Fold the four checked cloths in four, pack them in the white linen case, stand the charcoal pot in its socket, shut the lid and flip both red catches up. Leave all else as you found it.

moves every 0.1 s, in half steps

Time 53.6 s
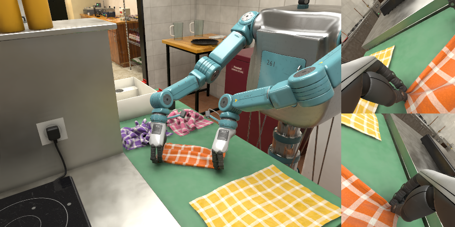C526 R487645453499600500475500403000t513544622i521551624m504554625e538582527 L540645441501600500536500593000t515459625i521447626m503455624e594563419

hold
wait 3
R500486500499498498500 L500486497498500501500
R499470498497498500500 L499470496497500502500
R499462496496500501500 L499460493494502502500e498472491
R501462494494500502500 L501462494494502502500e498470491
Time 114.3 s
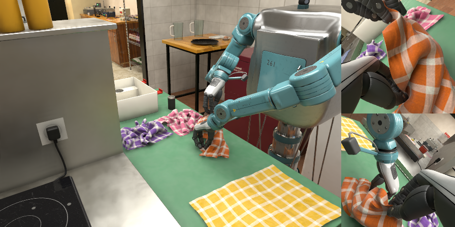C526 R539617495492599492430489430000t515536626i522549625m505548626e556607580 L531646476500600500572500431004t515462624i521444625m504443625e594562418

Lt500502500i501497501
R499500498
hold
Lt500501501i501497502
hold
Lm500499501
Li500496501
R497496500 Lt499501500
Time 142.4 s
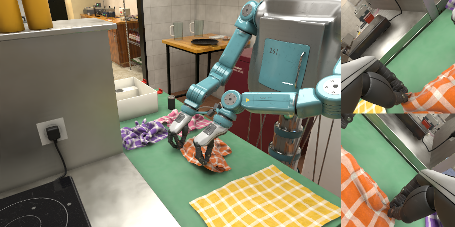C526 R505646476500600499418500442000t514535625i520547624m504550626e558597555 L526635436500600500586500552000t514462625i522451625m505451626e611570416

hold
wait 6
R500492503500500500500 L503498495500502503500
R500476503500502503500 L510496490
R496466501 L513494487500504503500
R497462500500502503500 L513492490497504502500
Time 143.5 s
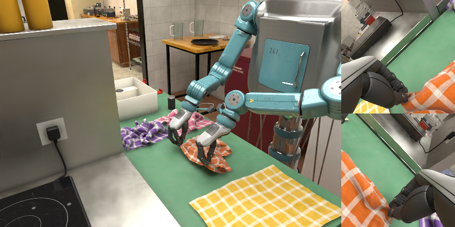C526 R505641476498600499418498443000t514535625i520547624m504548625e558597556 L528633434498600499587502550000t514462625i522451625m505451626e613570413

R496462498 L511490491497504502500
R497464500497500502500 L508488491
R497462500498500504500 L507486492500504503500
R497462500 L507484492498504504500
R497462500498502504500 L507482492498502504500
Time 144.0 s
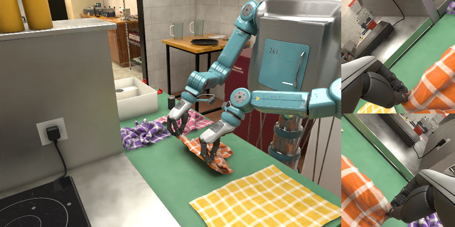C526 R504631476496600498418495444000t514535625i520547624m504548625e556596556 L530630432495600498588506547000t514462625i522451625m505451626e617569410

R497464500 L504482492498500504500
R498464501498500504500 L502480493497500505500
R499462498497498505500 L503476498497500505500e504488489
R499464498497500505500 L503474498498500504500
R499464498498500504500 L502470496498500504500
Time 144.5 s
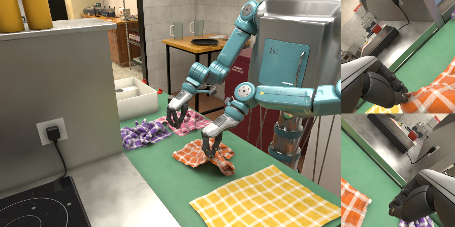C526 R503621475491600495418490444000t513538624i520546624m504546624e555595557 L530624431491599495588510547000t514462625i522451625m505451625e619567407

R499464498497500502500t503517494i500495497m500499498 L502468496498500504500
R499464498495500504500 L502466496498500504500
R500464500497500505500i500494497m500499499 L502464496497500505500
R500462500497500505500t503510497i501499499m500501500 L502462496497500505500
R499462498498500504500t502504499i501503501m500502501 L502458499498500504500
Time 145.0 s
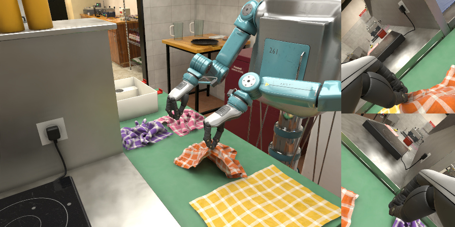C526 R503611475488599492418485444000t513539624i521546624m504548624e553594556 L531614430486599493587515547000t514462625i522451625m505451625e620564404

R500464497498500504500i501503501 L499456498498500504500
R500464497498500504500 L499454498498500504500e499476488
R502464499497500505500 L500452497497500505500
R502462499497500505500t501504498 L499450498
R502466499i501502500e488492497 L499452498498500504500
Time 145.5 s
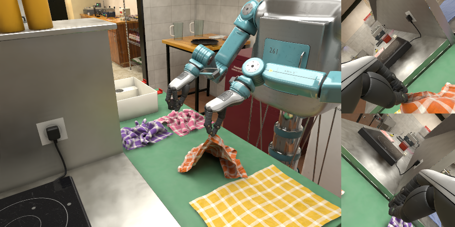C526 R503601474483598489419480445000t514538624i521547625m504549624e552593555 L530601429482598491586520546000t514462625i522451625m505452625e620559401

R500478497498500501500e489492499 L499470498
Rt501504499
hold
L500500500
hold
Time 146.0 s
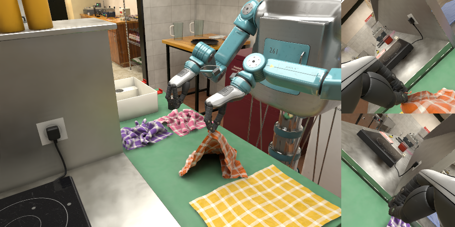C526 R503599474483598489419480445000t514538624i522547624m504549624e550592555 L530599429482598491586521546000t514462625i522451625m505452625e620557401

hold
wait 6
Ri500503500
hold
hold
R500508487502492499500t501503499i501504500m500501500 L513512500500500497500
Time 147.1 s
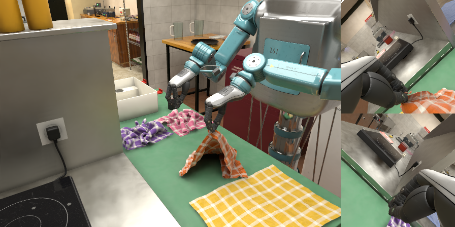C526 R503599474483598489419480445000t514538624i521547625m504549624e550592555 L530599429482598491586521546000t514462625i522451625m505452625e620557401

R500518474505486496500t500495500i502512502m500509501 L526526497502500496500
R500522467503484495500t500483500i503523502m500516501 L533532497503500495500
R501522466503482495500t500478500i501525501m500525501 L532532498503500495500
R502522468503482495500t501483500i500521499 L530532499503500495500
R502524468503482495500t501492500i498512499e481484489 L528530501503500495500
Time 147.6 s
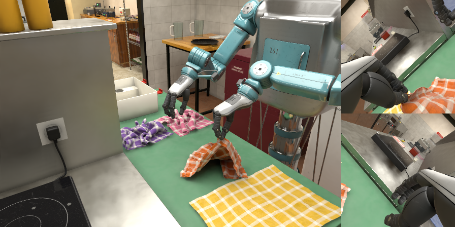C526 R504605466489599491427485433039t514519624i523572627m504573626e548590551 L538606429486599493587516546000t514462625i522451625m505451625e625561399

R504526469503482495500e475478494 L528530501502500493500
R502526470506482495500i499501499e480482490 L527530502502500493500
R503524472503484495500e489486483 L525530503
R505526471503486495500t501501500i500499499e489486486 L524530501502498496500
R506526469503488498500e484482487 L521528501502498496500
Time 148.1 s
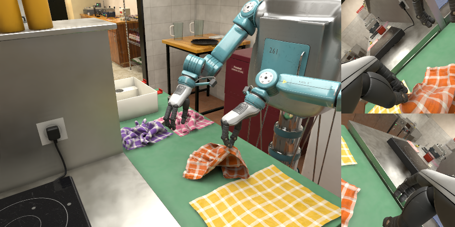C526 R505612458495600494438492422045t515517624i522577625m504576626e544585548 L545614429490599495587511547000t514462625i522451625m505451625e630563399

R506530472503488498500t500501500e490486485 L521530504503498495500
R506530472503490498500 L521528504503498495500
R508528471502490499500 L521528504502498496500
R509530473502490499500 L521528504502498496500
R507532474503492498500 L518528504502498496500e507506499
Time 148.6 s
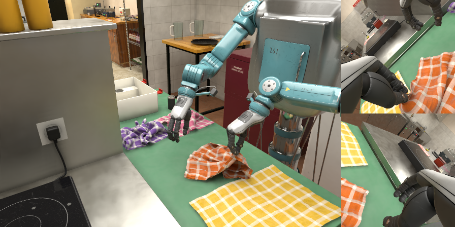C526 R507620451497600496445495416044t515517624i522576625m504576626e543582542 L551622430495600497587506549000t514462625i522451625m505451625e633566399

R507532474503492498500 L517526505502498496500e506504501
R509532473502490499500 L517526502502498496500e507508502
R509534473502490499500 L517528505502496496500e507510502
R509534475503490498500 L517528505502496496500
R509534473503490498500 L512526506502498496500
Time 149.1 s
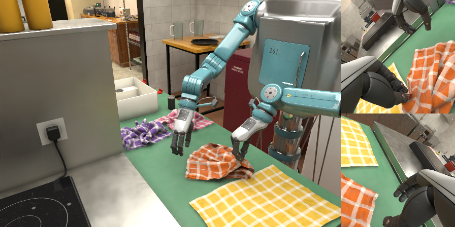C526 R509629444499600499453499412044t515517624i522576625m504576626e545581534 L555629432498600499586502551000t514462625i522451625m505451625e634568400

R509532475502492499500 L512524506
R506522485 L508514504502500499500
R502506496500498500500
R500500500 L500500500
hold
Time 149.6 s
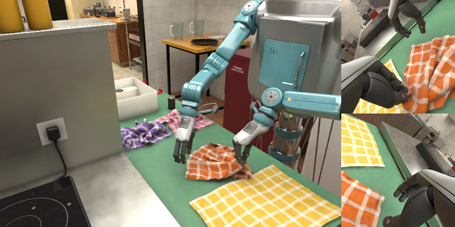C526 R510633441500600500456500410044t515517624i522576625m504576626e547579530 L557632432500600500586501552000t514462625i522451625m505451625e635570400

hold
R508508494500492500500
R514516489500486500500
R516520488500484500500
R514520492500482500500e497490490
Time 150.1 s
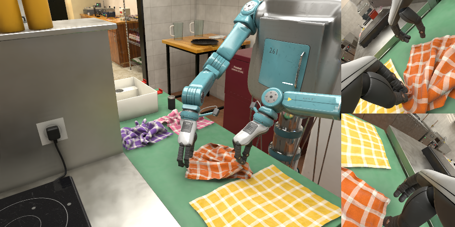C526 R513636439500600500465500406044t515517624i522576625m504576626e547578528 L557632432500600500586501552000t514462625i522451625m505451625e635570400

R512522493500482500500e496486488
R506522495500484500500e497486487
R505522496500486500500e499488486
R502522499500490500500e500490487
R500524500500494500500e503492485
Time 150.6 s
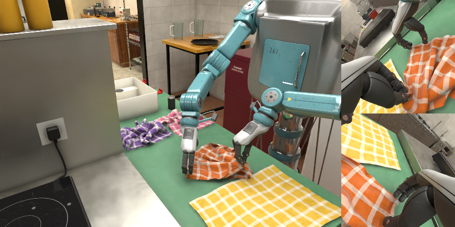C526 R514642438500600500477500403044t515517624i522576625m504576626e547575525 L557632432500600500586501552000t514462625i522451625m505451625e635570400

R500524500e504494486
hold
R500504500 L500500500
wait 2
R500502500
R500504500
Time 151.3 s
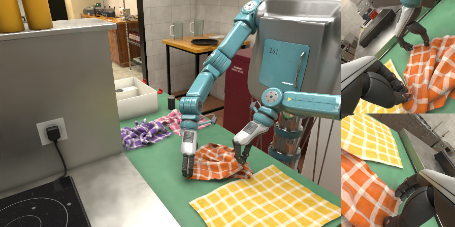C526 R514645438500600500478500402044t515517624i522576625m504576626e548574523 L557632432499600500586501552000t514462625i522451625m505451625e635570400

R500504500
R500506500
R500506500
R500506500
R500506500
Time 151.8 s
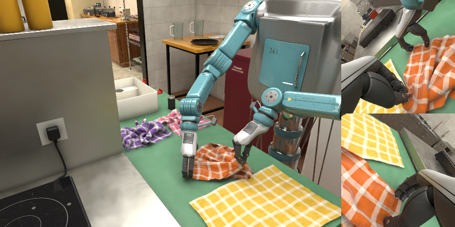C526 R514646438500600500478500402044t515517624i522576625m504576625e548574522 L557632432499600500586501552000t514462625i522451625m505451625e635570400

R500508500m500501500
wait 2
Rm500502500
Ri499501501
hold
Rt500503500i500498500m500498500
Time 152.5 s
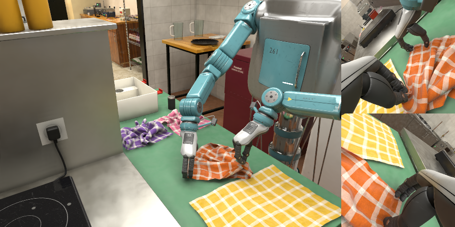C526 R514646437500600500478500402044t515517624i521575625m504577625e549574521 L557632433499600500586501552000t514462625i522451625m505451625e635570400

Rt500505500i500495500m500496500
hold
R501506504t500505500i500495500m500496500
Rt500504500i500495500m500496500
Rt500504500i500495500m500496500
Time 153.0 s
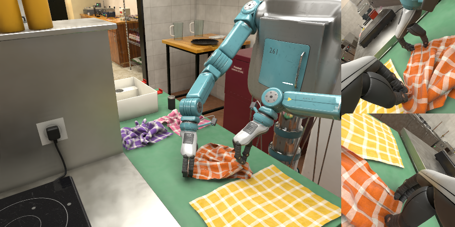C526 R514646438500600500478500402033t515522624i521569625m504570625e548574522 L557632433499600500586501552000t514462625i522451625m505451625e635570400

Rt500504500i500495500m500496500
Rt500504500i500495500m500496500
Rt500505500i500495500m500496500
Rt500505500i500495500m500496500
Rt500505500i500495500m500496500
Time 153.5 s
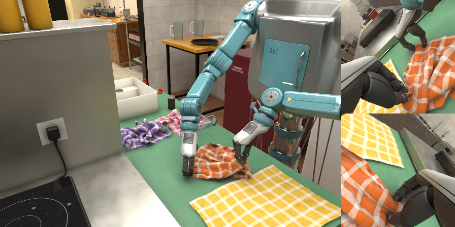C526 R514646438500600500478500402021t515527624i521561625m504564625e548574522 L557632433499600500586501552000t514462625i522451625m505451625e635570400

Rt501505500i500495500m500496500
Rt501505500i500495500m500496500
Rt500505500i500495500m500496500
Rt500505500i500495500m500496501
Rt500505500i500494500m500496501
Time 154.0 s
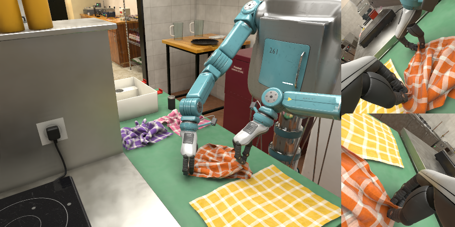C526 R514646438500600500478500402008t515534625i521554626m504558626e548574522 L557632433499600500586501552000t514462625i522451625m505451625e635570400

Rt500506500i500494500m500495500
Rt500506500i500494499m500494500
Rt500506500m500494500
Rt500502499i500497499m500494499
Rt500504499m500496499
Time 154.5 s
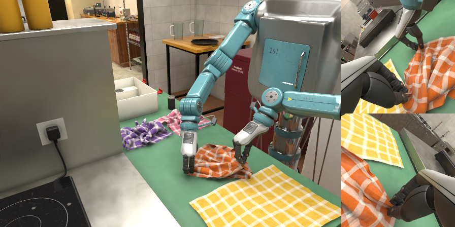C526 R514646438500600500478500402000t515536625i521551626m504550626e548574522 L557632433499600500586501552000t514462625i522451625m505451625e635570400

R500506503t501513496i499491497m500497498
Rt502521493i498487495m500496497
Rt503526490i498483493m501494496
R501506502
Rt503525490
hold
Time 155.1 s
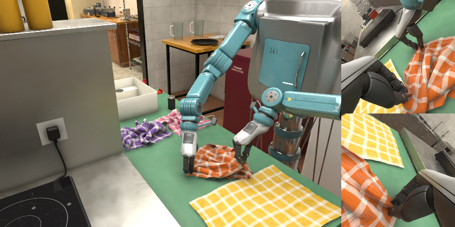C526 R514646438500600500478500402000t514537625i519551626m505550625e548574522 L557632433499600500586501552000t514462625i522451625m505451625e635570400

R501508502
hold
hold
hold
R500506503
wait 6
R501508502
hold
hold
hold
R495494509500504500500 L493496498
R491484515500508500500e474506535 L488490497
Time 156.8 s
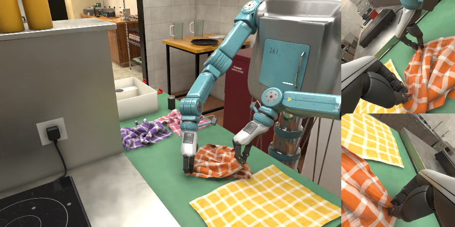C526 R514646438500600500477500403000t514537625i519551626m505550625e548575523 L557632432500600500586501552000t514462625i522451625m505451625e635570400

R489476519500510500500 L484484500
R491472517500508500500 L484484500
R491472517500508500500 L486486498502498499500
R491472517500510500500 L486486498
R489474519502510499500 L483484498
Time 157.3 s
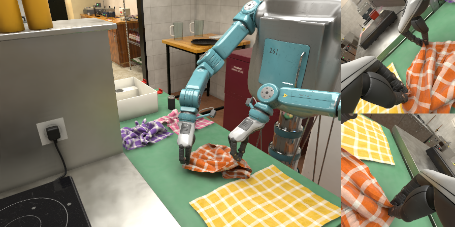C526 R512639443499600500469500405000t514537625i519551626m505550625e542576533 L553628432500600500585500552000t514462625i522451625m505451625e632568400

R489474519502510499500 L484482500
R490472516500508500500 L484482500
R491474517500508500500 L484482500
R491474517497510500500 L483482498498502501500
R492474519497512500500 L483482498
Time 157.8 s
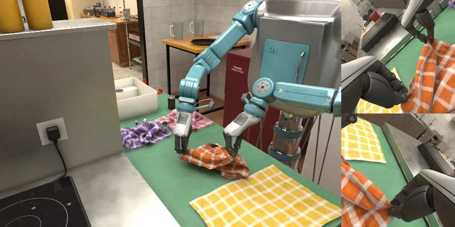C526 R509631447500600500461500408000t514537625i519551626m505549625e538576539 L549623432500600500586500552000t514462625i522451625m505451625e629566401

R492474519497514502500 L483482498498502501500
R492474519497514502500 L483480498498502504500
R493474521497514502500 L483480498498502504500
R495474519497514502500 L484478500498502504500
R495474519497514502500 L484478500498502504500
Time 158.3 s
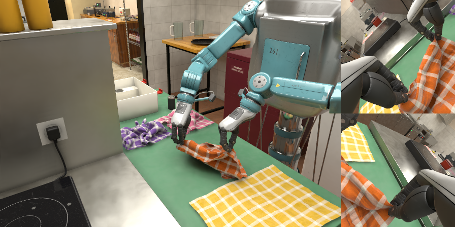C526 R507624453498600497449496414000t514537625i519551626m505549624e537577546 L544618431497600499586503550000t514462625i522451625m505451625e626565401

R496474521498512501500 L482478499498502504500e488486497
R496474521498512501500 L482478499498504504500
R496474521497514502500 L482478499
R497474522497514502500 L483476498497502502500
R499476524497514502500 L483476498498502504500
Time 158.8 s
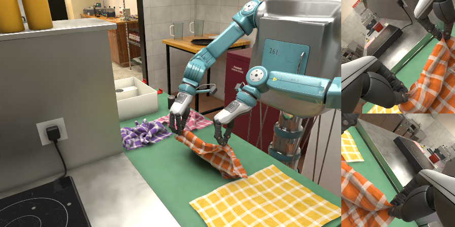C526 R506617458495600495439493421000t514537625i519551626m505549624e536578552 L539612431494600497587507548000t514462625i522451625m505451625e623562401

R497476522497514502500 L480476498498502504500
R499474521497512502500 L480476498498502504500
R499474524498512501500 L482474499
R501476524498514501500 L482474499500502503500
R500476523497514502500 L480472498498504504500
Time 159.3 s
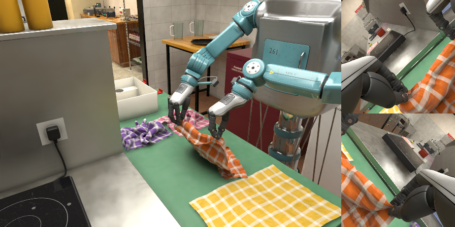C526 R505611464492599493430490429000t514537625i519551626m505549624e535579557 L534605430491599496588510546000t514462625i522451625m505451625e621559401

R500476523497514502500 L480472498
R501474524497514502500 L480472498498502504500
R503476523500512503500 L482474499498502504500
R501486514500508503500 L487484500
L496494501
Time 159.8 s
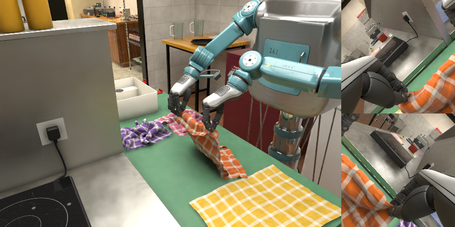C526 R506605470489599491423486437000t514537625i519551626m505549624e535579560 L529599430488599494589514544000t514462625i522451625m505451625e618557401

hold
hold
hold
hold
hold
